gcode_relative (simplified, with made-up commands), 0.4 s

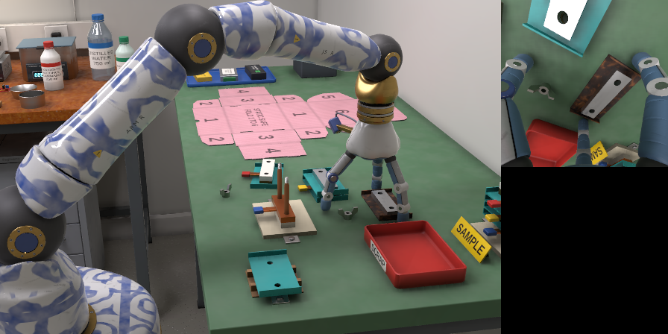R 605 159 866, -1 0 -100, 100 0 -1, 135, tips 0 -77 146, 66 35 149, -66 35 149. Base. Camera 253 -830 1362, 13 91 -38, 99 -15 -2

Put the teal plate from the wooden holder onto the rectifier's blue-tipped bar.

G91 G1 X-0.2 Y-0.1 Z20.8 A0.0 B0.0 C0.0 S136.8
M100 (index) -1.1 2.3 -1.0
M100 (middle) 0.3 1.7 -0.7
